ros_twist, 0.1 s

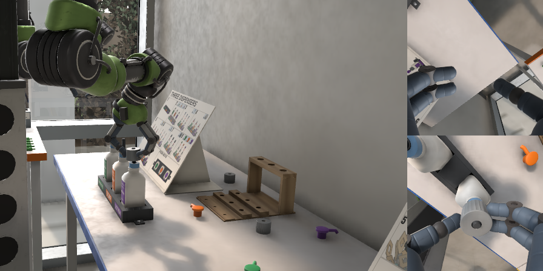R 225 -102 157, 5 -8 -100, 51 -85 10, 27, tips 0 -23 129, 12 22 130, -12 21 130. L 367 385 243, 0 0 -100, -34 94 0, 45, tips 0 32 130, 12 -31 131, -12 -31 131. Base. Camera -479 -1051 464, 69 69 -20, 71 -70 5

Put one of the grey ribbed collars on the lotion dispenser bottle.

right_twist: {linear: {x: 0.010, y: -0.015, z: -0.044}, angular: {x: 0.26, y: -0.08, z: 0.00}}
right_gripper: {position: 0.012}
right_thumb: {thumb_x: 0.000, thumb_y: 0.015, thumb_z: -0.004}
right_index: {index_x: 0.000, index_y: -0.007, index_z: -0.012}
right_middle: {middle_x: 0.000, middle_y: -0.013, middle_z: -0.004}
left_twist: {linear: {x: 0.000, y: 0.000, z: 0.000}, angular: {x: 0.00, y: 0.00, z: 0.00}}
left_gripper: {position: 0.045}
left_thumb: {thumb_x: 0.000, thumb_y: 0.000, thumb_z: 0.000}
left_index: {index_x: 0.000, index_y: 0.000, index_z: 0.000}
left_middle: {middle_x: 0.000, middle_y: 0.000, middle_z: 0.000}
cmd_vel: {linear: {x: 0.000, y: 0.000}, angular: {z: 0.00}}
